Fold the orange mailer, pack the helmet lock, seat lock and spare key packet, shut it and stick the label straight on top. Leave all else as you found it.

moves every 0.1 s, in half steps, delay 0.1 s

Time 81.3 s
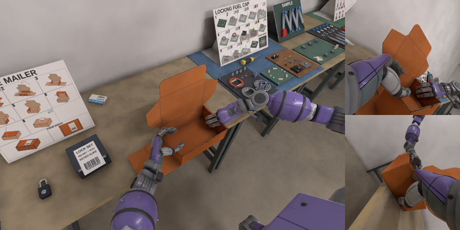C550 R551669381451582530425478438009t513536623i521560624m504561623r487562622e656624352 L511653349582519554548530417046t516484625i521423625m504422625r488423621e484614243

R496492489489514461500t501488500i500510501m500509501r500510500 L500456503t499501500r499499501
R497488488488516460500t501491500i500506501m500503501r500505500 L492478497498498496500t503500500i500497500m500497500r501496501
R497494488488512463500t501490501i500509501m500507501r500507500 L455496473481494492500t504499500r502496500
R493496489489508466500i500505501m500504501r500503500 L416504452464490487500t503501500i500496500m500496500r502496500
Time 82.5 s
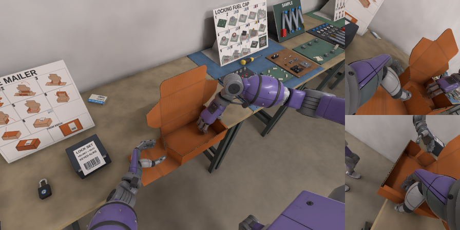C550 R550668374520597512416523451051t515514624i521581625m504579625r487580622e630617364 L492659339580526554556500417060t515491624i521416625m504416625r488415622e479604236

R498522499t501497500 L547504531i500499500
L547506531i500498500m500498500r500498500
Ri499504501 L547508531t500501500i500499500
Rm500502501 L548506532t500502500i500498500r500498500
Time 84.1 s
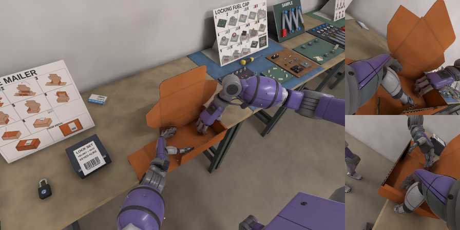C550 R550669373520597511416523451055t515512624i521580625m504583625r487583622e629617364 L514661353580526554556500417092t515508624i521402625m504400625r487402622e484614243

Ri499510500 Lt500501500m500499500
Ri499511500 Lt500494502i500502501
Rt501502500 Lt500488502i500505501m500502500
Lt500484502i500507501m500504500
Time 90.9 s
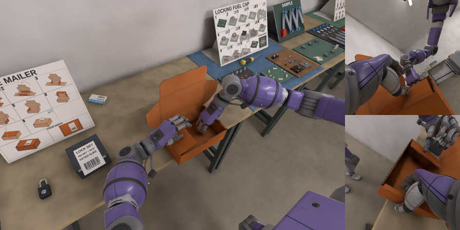C550 R549669373519598511415522451051t515516624i521583625m504580625r487578622e629618364 L517645352569550553460587470040t515478624i521423626m504424625r488422622e484611258

Rt500499500i500499500 L450472469500496500500t500506500
Rt500499500 L425464450499486502500t500507500
Rt500499501m500501500 L413466435496476502500t500506500
Ri500500501 L405476426495466504500t500505500
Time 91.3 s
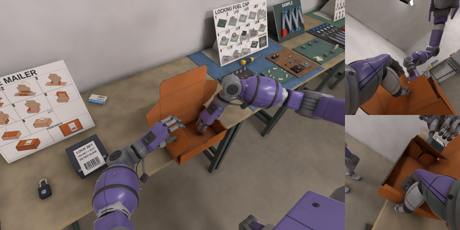C550 R549669373519598511415522451054t515513624i521583625m504581625r487578622e629618363 L508640346566550556461586468043t515481624i521423626m504424625r488422622e481607250

Rt500500501 L405490426495460504500
Ri500501500 L405508426495456504500t500499501
L411526431496456502500
Rt501504500i500499500 L443566456500472500500t500498500e511510476
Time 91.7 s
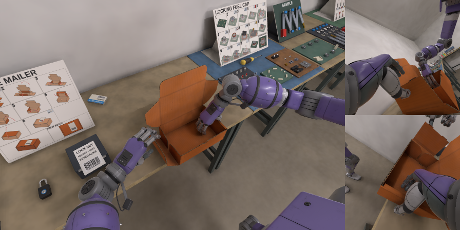C550 R549669373519598511415522451058t514510625i521583625m504581625r487578622e629618364 L484639329543555572472583453047t515485624i521423626m504424625r488422622e479598224

Rt501506500 L478596483507490498500
Ri500498501m500499500 L496576499
L500532503
Rt500503500i500499501m501500500 L502506501
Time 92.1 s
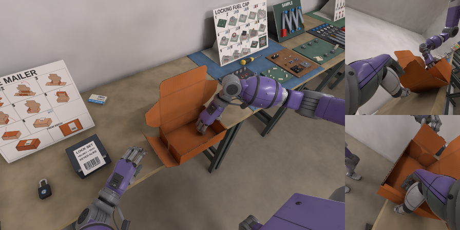C550 R549669373519598511416522451056t515511624i521583625m504581625r487578622e629617363 L479653325537552577477585453045t515483624i521423626m504424625r488422622e482605228

Rt500501500m500501500
Ri501500500 L499502502
hold
Rt500501500i500501500 L504502505500502500500
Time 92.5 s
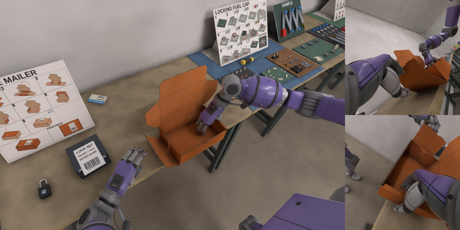C550 R549669373519598511415522451056t515511624i521583625m504581625r487578622e629617363 L479653324537553577477585453045t515483624i521423626m504424625r488422622e482606228

L523508523496510502500
Rt500501500 L543514543493520502500
Rt500501500 L551516555492524504500
L554516554494526505500
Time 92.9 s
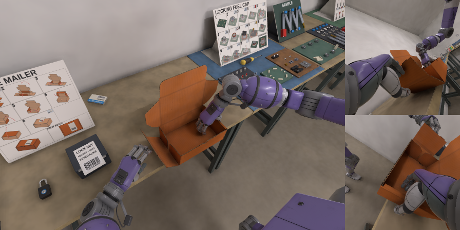C550 R549669373519598511415522451057t515511624i521583625m504581625r487578622e629617363 L484655329542555572473584453045t515483624i521423626m504424625r488422622e482607233

L556508551494530505500
L562498551492534507500
L563492546489534511500m500496500
L550490536485528516500i501498500
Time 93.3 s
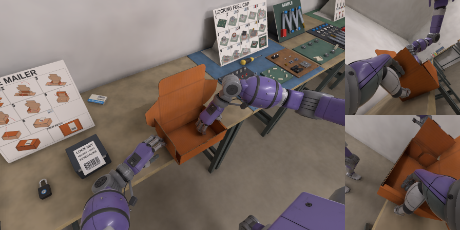C550 R549669373519598511415522451057t515510624i521583625m504581625r487578622e629617363 L496657339554560559459580456044t515483624i521424625m504424625r488422622e482609246

L536492525479520524500
L528498519474512530500i501495500
L519500515470506535500t500501500i500497500
L514504511469502537500i500499500
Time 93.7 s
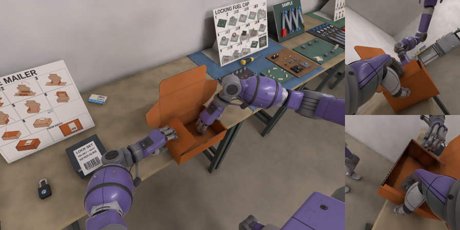C550 R549669373519598511415522451057t515510624i521583625m504581625r487578622e629617363 L504655344551576541440566453046t515483624i521422625m504423624r488422622e479602253

L511506509469500540500i500501500m500499501e480434520
L508510509474498540500t500498500i500502500r500502500e484434528
L505518509478498544500t500496500m500500501r500504500
L504526508483500545500t500492499i499503500m500502500
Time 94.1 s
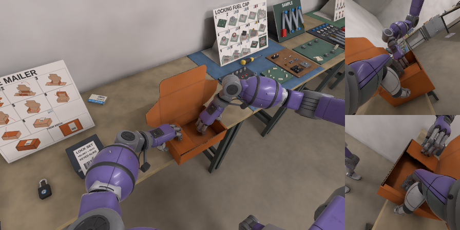C550 R549669373519598511415522451057t515510624i521583625m504581625r487578622e629618364 L506657345527594522426535443047t515484624i521422625m504422625r488423622e475590257

L502526507488500541500
L499526504495500536500t500495500i500504500m500504500r500502499
L498522503502500530500t500497500i500504500m500503500
L496518502509500525500t500497500i500504500m500503500
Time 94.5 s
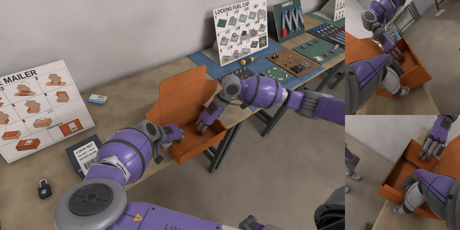C550 R549669373519598511415522451057t515510624i521583625m504582625r487578622e629618364 L506662346497599514420506440037t515476624i521424625m504424625r488426622e475578265

L493514502512500520500t500497500i500504500m500503500
L493512502514500518500t500497500i500504500m500503500
L492508501515502509500t500497500i500505500m500503500e497500490
L491504498517504501500t500497499i500505499m500503499
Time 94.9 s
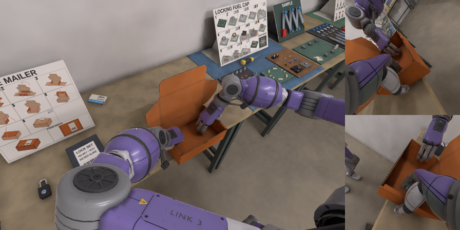C550 R549669373519598511415522451057t515510624i521583625m504581625r487578622e629618364 L504665347482596522420499440031t515473624i521426625m504427625r488427621e475572269

L489502494519506492500t500497499i500506499m500504499
L488498496520508488500t500496499i500506499
L485498493518510486500t500496499i500506499m500504500
L483498492520510488500t500496499i499507499r500501500
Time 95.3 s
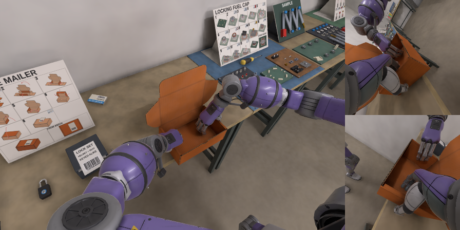C550 R549669373519598511415522451057t515510624i521583625m504581625r487578622e629618364 L503665347487593536417509445026t516469623i521428625m504429625r488427621e473583258

L485498493515506491500t500495499i499508498m500504499
L488500496509502495500t500495499i499509498m500505498
Lt500495499i500510498m500506498r500501500
L493500499t501495499i500510498m500506499
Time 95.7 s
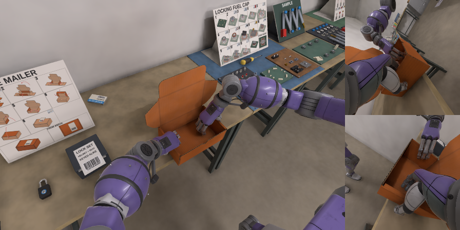C550 R549669373519598511415522451057t515511624i521584625m504582625r487578622e629618363 L502665346495589545416520450019t516463622i521429625m504429625r488428621e475592250

Lt501495499i500511498m500506499r500501500
Lt501494498i499512498m500507499r500501500
Lt501492497i499513497m500507498r500501500
Lt501491497i499514497m500508498r500502500
Lt501490496
Lt501489496i500515496r500502500
L494500501497498500500t501488495m501508497r500502500
L498502503489494507500t501487495i500516496m501509497r500502500
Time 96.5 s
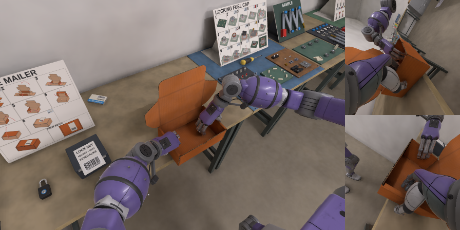C550 R549669373519598511415522451057t515511624i521585625m504582625r487578622e629618363 L502665346495589546416521451016t516461622i521430626m504431626r488431621e475593249

L505504506482492514500r500502500
L507506508478490516500t502485493i499516495r500502500
L507510508478490516500t501487495i499512497m500506499r500502500e504422574
L502510504t501487496i499509498m500503500
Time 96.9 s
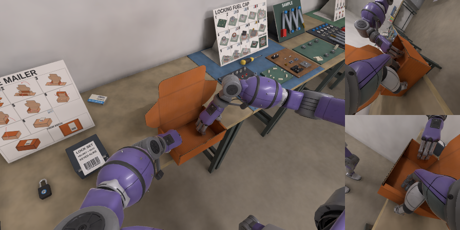C550 R549669373519598511415522451057t515511624i521584625m504582625r487578622e629618363 L503664347486592536417509445016t516464622i521433625m504434624r488433621e473582258

L497508500497498500500t502481493i500509498r500502500
L494508498506504492500t503474488i500512496m500504498r500503499
L490506497514508488500t504471487i500515496m500507498r500503499
L486504495515508487500i499516496m500508498
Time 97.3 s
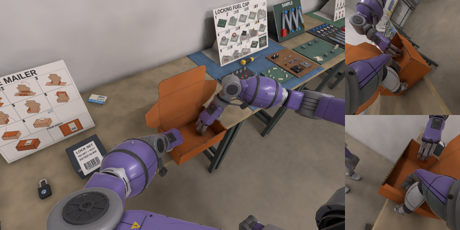C550 R549669373519598511415522451057t515511624i521584625m504582625r487578622e629617363 L503664347484593534418506443016t515465623i521434625m504434625r488435621e474580259

L486502495517508488500t504472487i499518495m500509497
L488502496512506491500i499521493m500511496r500505499
L490502497506502495500t504473486m501512495
Li500523492m501513495r501506498
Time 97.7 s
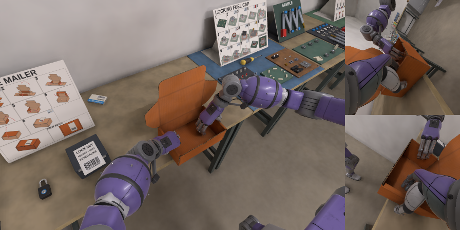C550 R549669373519598511415522451057t515511624i521585625m504582625r487578622e629617363 L502664346494589544415519450014t516461622i520431626m504432626r487434622e475592250

hold
Lt504472485i499524491m500514494r501507498
hold
Lt504471484i499525491
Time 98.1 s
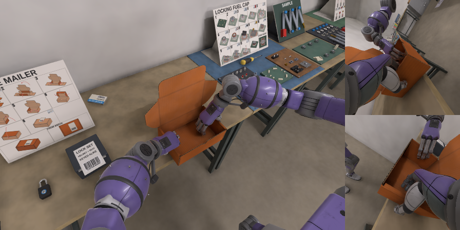C550 R549669373519598511415522451057t515511624i521585625m504582625r487578622e629617363 L502664346495589545415520451014t516461622i521432626m504432626r488434622e475593249

hold
hold
L498502503492494507500t503477489i500521493m501512495r500506498
L502504507483490512500t502485494i500515496m501508497r500504499
L507506508478488516500t501494498i500505499m500503499r500501500
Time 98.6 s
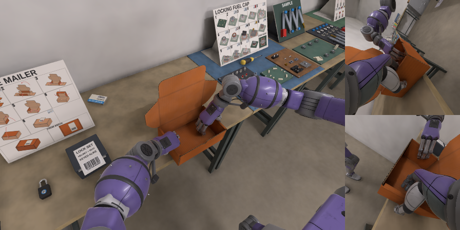C550 R549669373519598511415522451057t515511624i521585625m504582625r487578622e629617363 L503665346493590543416518449014t515461622i520432626m504433626r487434622e474591251

L507510508478488516500t500499499i500499500m499499500r500499500e499426570
Lt500497499e502462540
L499506502497500500500t500500501i501503500m500502500r501500500
L496500499508504493500t502486496i500512497m501507498r500502500
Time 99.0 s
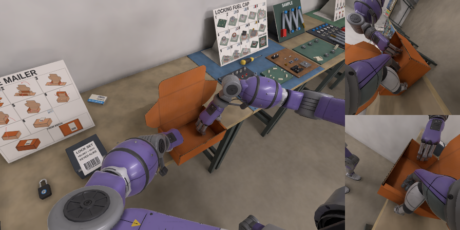C550 R549669373519598511415522451057t515511624i521584625m504582625r487578622e629618363 L503665347481593531418503442019t515466623i520431626m503432625r487434621e474578262

L492500497514506488500t504472488i500520493m501511496r500504499
L489498494517508485500t505464481i499524491m501513495r500505498
L486498495518508486500r501506498
L490496497515506491500i499523491
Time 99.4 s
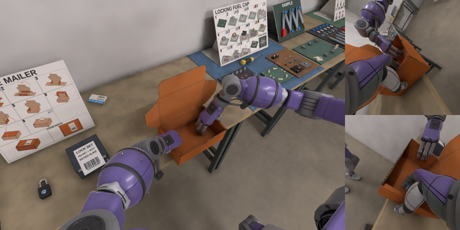C550 R549669373519598511415522451057t515511624i521584625m504582625r487578622e629618363 L502665346491591541416515447011t516461622i521435625m504435625r487435621e474591251

L493494499t504471484m500511495r501506499
L496494502502500497500t503473486i499518493m500510496r500506498
hold
L497498500
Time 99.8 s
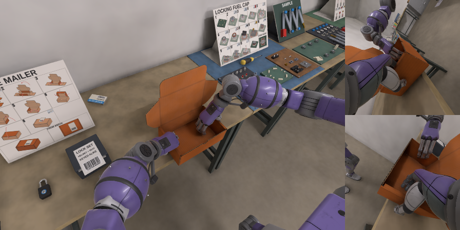C550 R549669373519598511415522451057t515511624i521584625m504582625r487578622e629618363 L502665346495589545416520450003t516456621i520439624m504437624r488436621e475594249

hold
Li500520492m501512495r501508498
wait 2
L498506503509500502500t503479489i500516494m500509496
L498516503515502504500t501485493i501512496m500507497r500507498
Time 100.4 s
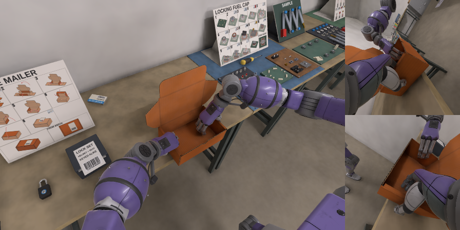C550 R549669373519598511415522451057t515511624i521584625m504582625r487578622e629618363 L502665346495589545416520450003t516456621i520439624m505438625r488436621e475594249

L499522504518502503500t501489496i501509497m500506498r500506498
L499530504518502503500t500492497i500507498m500505498
L499536504515502504500t501493497m500504498
L499536504512502504500t502493497i500505498r501505498
